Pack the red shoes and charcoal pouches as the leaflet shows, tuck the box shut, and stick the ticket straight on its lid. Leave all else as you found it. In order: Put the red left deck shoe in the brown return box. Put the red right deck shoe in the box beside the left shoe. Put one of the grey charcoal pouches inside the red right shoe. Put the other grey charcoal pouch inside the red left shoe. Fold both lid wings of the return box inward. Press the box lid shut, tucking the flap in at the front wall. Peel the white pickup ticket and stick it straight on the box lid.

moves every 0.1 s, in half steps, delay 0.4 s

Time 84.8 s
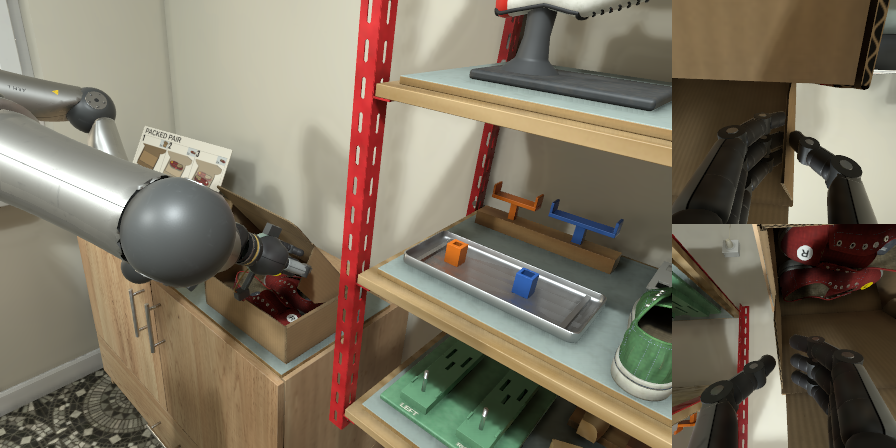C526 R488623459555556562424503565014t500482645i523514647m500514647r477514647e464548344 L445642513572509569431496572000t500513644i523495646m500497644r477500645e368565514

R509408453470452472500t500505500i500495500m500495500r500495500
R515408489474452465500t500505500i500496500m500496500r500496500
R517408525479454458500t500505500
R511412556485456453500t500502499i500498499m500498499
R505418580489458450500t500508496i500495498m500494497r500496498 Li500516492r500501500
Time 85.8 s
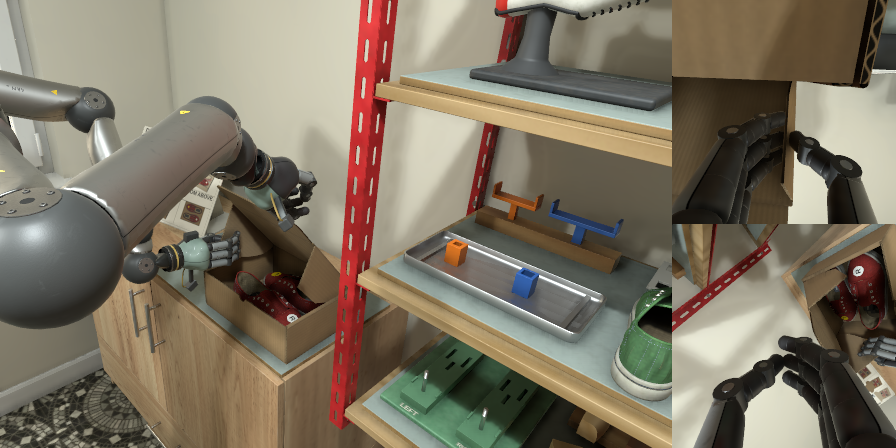C526 R489580457541555573429569489000t500492644i523502646m500506647r477502645e453543329 L445642513572509569431496572000t500513644i523495646m500497644r477500645e368565514

R416530558510464451500
R416550539509470461500
R432562518509480473500
R453564497508490485500e513520522
R472558481t500502499m500497499
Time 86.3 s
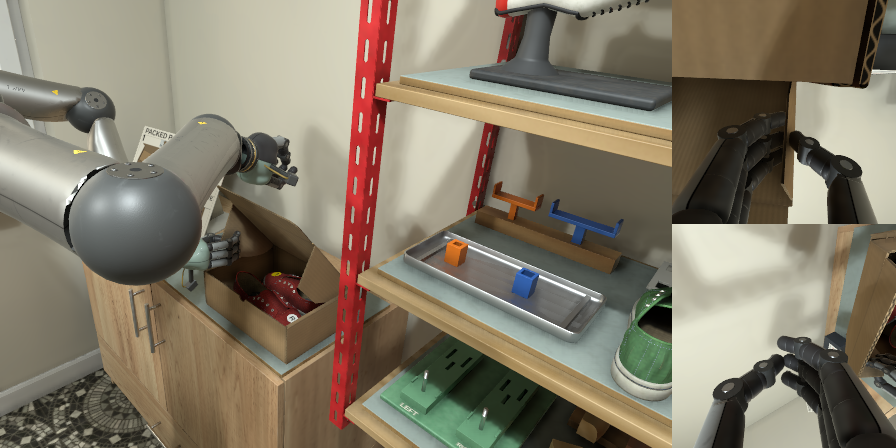C526 R475579480535533588477594473000t500492645i523502646m500506647r477502645e462544341 L444642513572509569431496572000t500513644i523495646m500497644r477500646e368565514

R477554476
R477556476
R487554485
R500560492
R513568497498500501500
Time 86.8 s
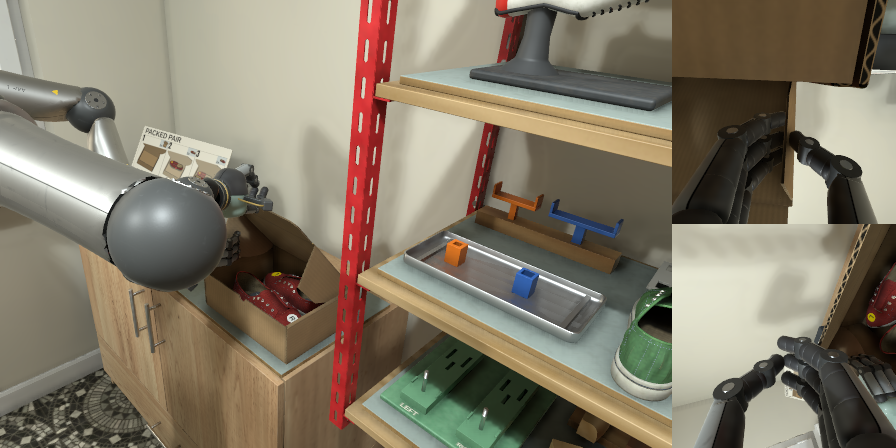C526 R463596480530526592492597475000t500492645i523502645m500506647r477502646e465549346 L444642513572509569431496572000t500513644i523495646m500497644r477500646e368565514

R524570502t500505498m500502501
R517568508t500504498m500502501
R506564510
R503554511
R505544512m500500499e510520535
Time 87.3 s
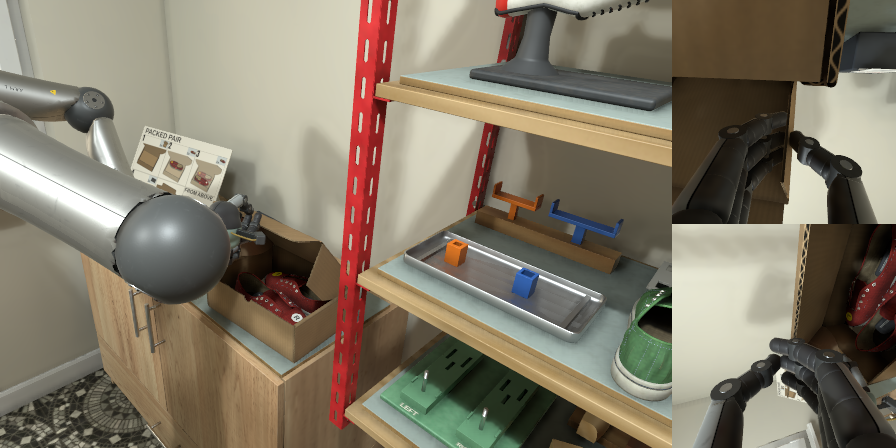C526 R463610476530526592492597475000t500489645i523496643m500503646r477502646e466554349 L445642514572508569431495572000t500513644i523496646m500497644r477498646e368565514

R504524509
R501508504
hold
Li500513493r500504498
hold
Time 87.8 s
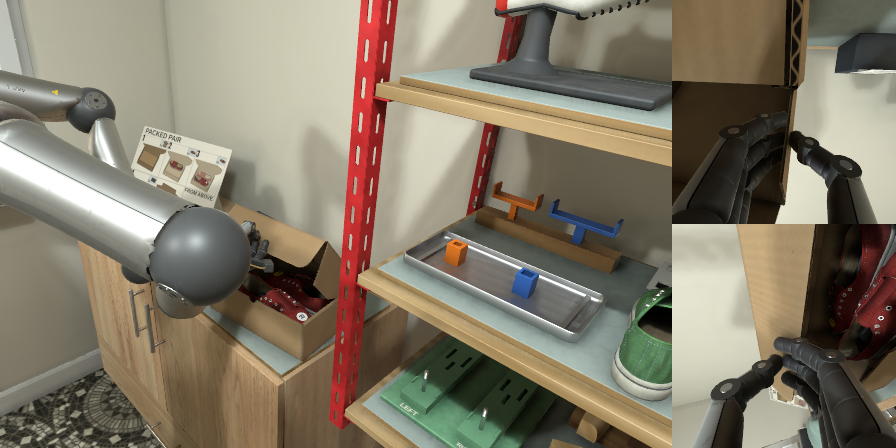C526 R465623478530526592492597475000t500490645i523499644m500505646r477502646e469560357 L445642513572509569431495572000t500513644i523497646m500497644r477498646e368565514

R501502502500498500500
R507504506500494500500
R510504509500492500500m500499500
R512504509500492500500
R512504509500492502500 Lt500491496i500507497m500502499r500502499
R512504509500490502500 Lt500499500i500501500m500501500r500501500
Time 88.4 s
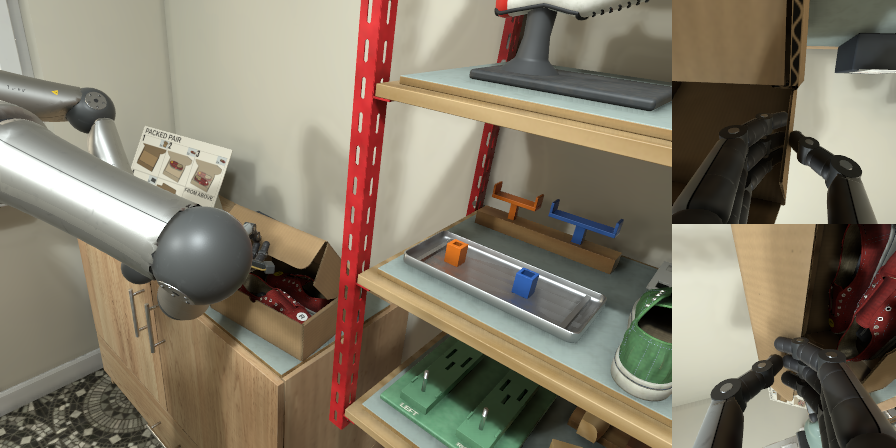C526 R465624478529526592493597475000t500490644i523499644m500505646r477502646e469560357 L445642513572509569431495572000t500513644i523497646m500497644r477498646e368565513

R511502507 L492498490t500501500i500499500m500499500r500499500
Rt500503499 L477496476r500499500
L459494467t500500499i500499500m500498500r500498500
L446492468t500500499i500498500r500498500
Rm500497499 L435486488t500504500i500495500m500496500r500496500
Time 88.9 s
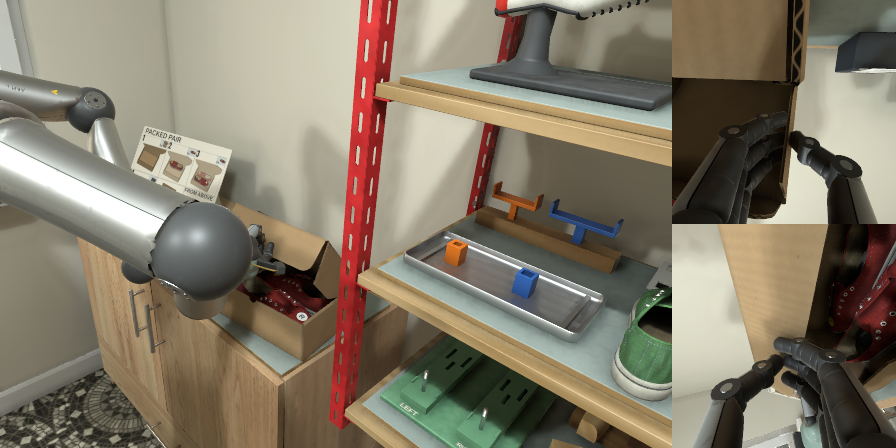C526 R468625480521526594494597475000t500491644i523498644m500506647r477502646e469558357 L444642512572509569431495573001t500515645i523496646m500496645r477498646e368565514

L423478521t500503500r500499498
R499502504 L433458537497506503500t500501500r500503497e466446556
R499508504500498500500 L461424536491518512500i500495500m500495500r500499498e464398565
R500512502500498500500 L487398528488526524500t500499500i500494500m500495501r500494500
R498514500 L514384520486528532500
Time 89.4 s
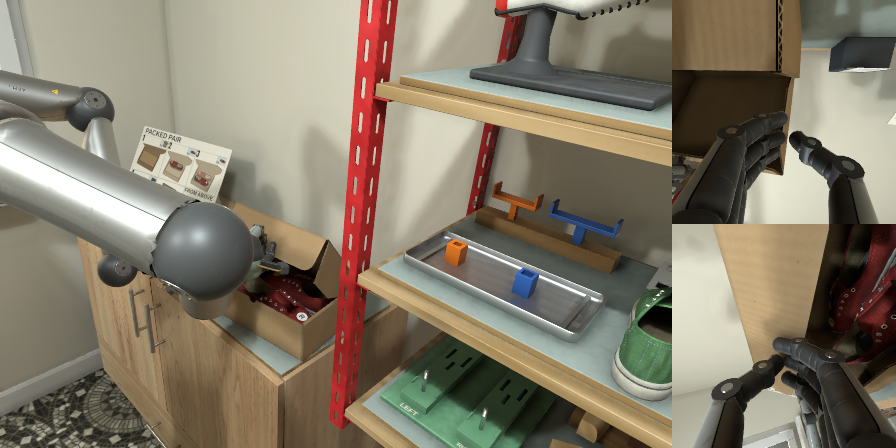C526 R469625480521526594494597475000t500491644i523498643m500506647r477502646e469558357 L432640507572509568432494573006t500516644i523493646m500493645r477488649e365563519

R498514500 L533384516485528536500m500497502
R500516500 L549388520487528536500t500500501i500498501m500498501
R500516502 L564402532488526534500e413448539
R498514501 L581422540487524528500m500499500
R500514500 L597450540484528523500
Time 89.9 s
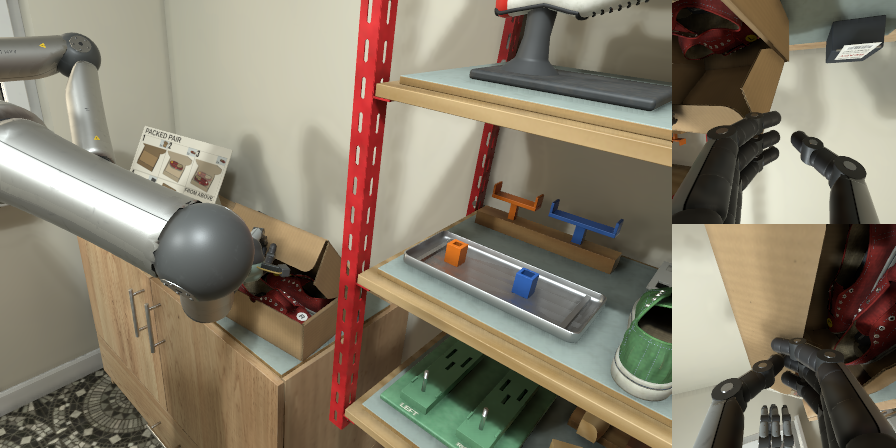C526 R469628480521525595495597475000t500491644i523496642m500506647r477502646e469560358 L427616514580531551449491585012t500517644i523486646m500487646r477487646e347530537

R502516499 L608482536479536520500
R500516500 L606518530475546519500
R498514501 L593546516476552521500e554538482
R498514501t500503499 L566570498484554525500
R500512500 L537588474490552524500
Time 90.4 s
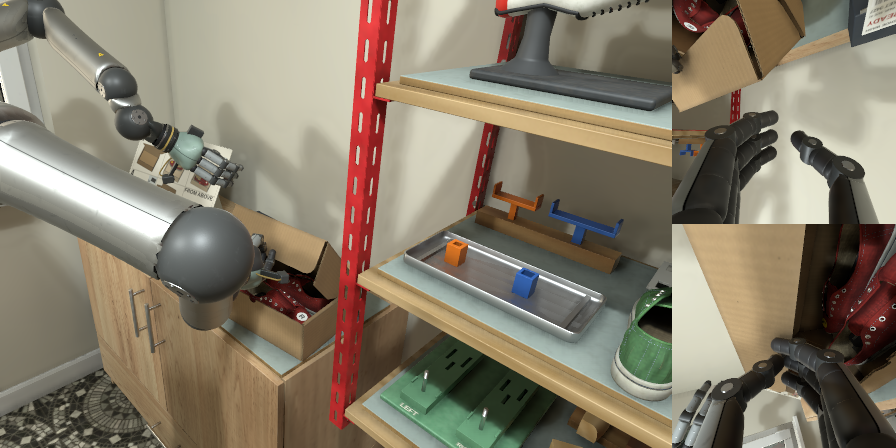C526 R469631480521525594495597475000t500491644i523496642m500506647r477502646e469562360 L449597522578558524476492597014t500517645i523485647m500485647r477485646e336521542

R498512500 L510594459495542521500
R496510499 L488580456498530518500
R496508499 L479556466499518512500
R496502499 L485524484
Li500499500
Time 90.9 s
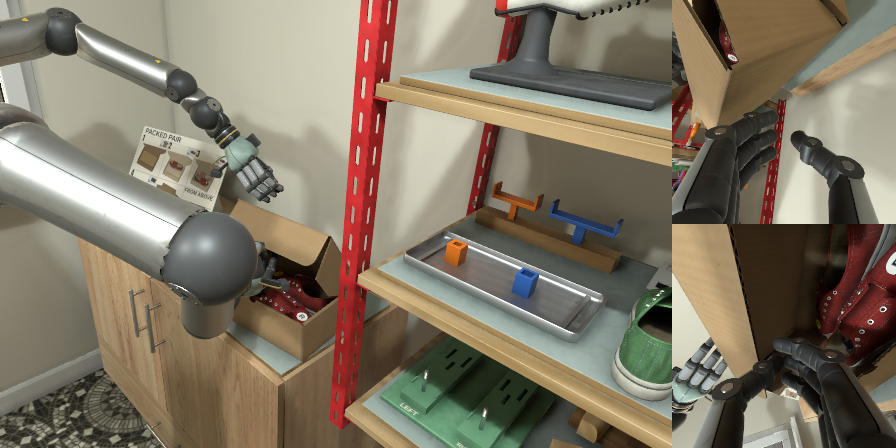C526 R469636480520526594495597475000t500492644i523501645m500506647r477502646e469564362 L468614521563575480522507597014t500517645i523485647m500485647r477485646e352532534

hold
hold
Li500498500
hold
R498498500
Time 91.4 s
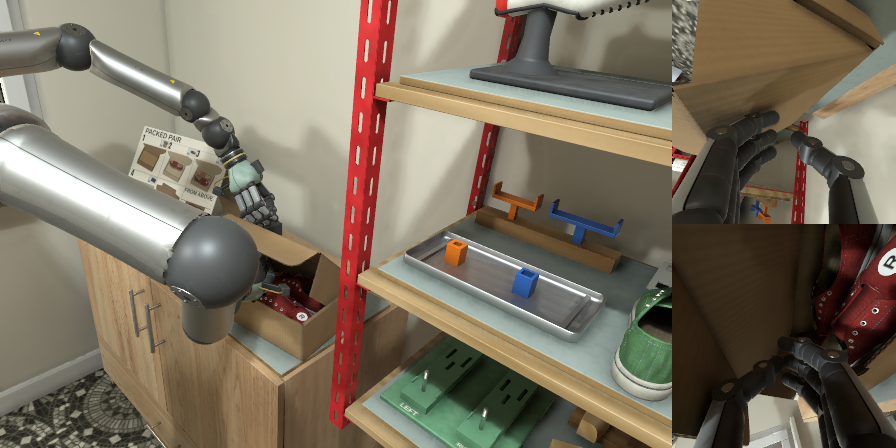C526 R469637480520526594494597475000t500492644i523502645m500506647r477502646e469565362 L466624515555579472532510594014t500517645i523486646m500485647r477485646e355535532

hold
Li500497501
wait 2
R490500483
R482504463 Li500497501
R473506448
R467502441
R460488443
R456468452
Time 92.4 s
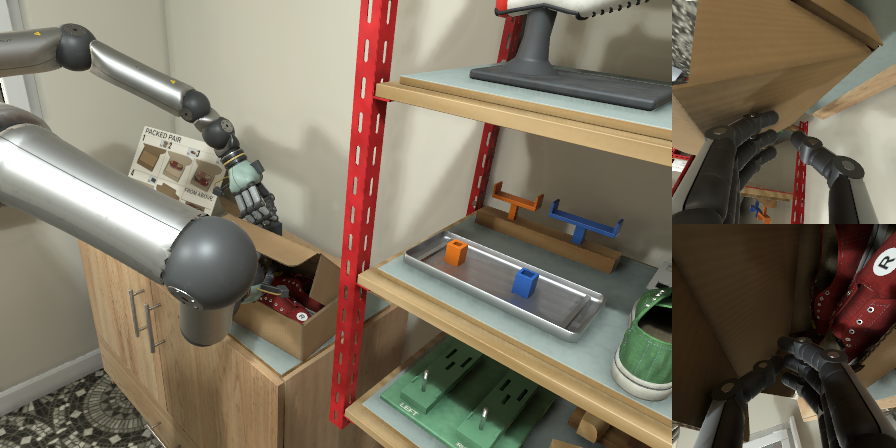C526 R467638475520526594494597475000t500492644i523502645m500506647r477502646e468564360 L466624515555579473532510594014t500517645i523485647m500485647r477485646e355535532

R462438477
R472412504
R479400520500498500500
R483404527500496500500
R494424540
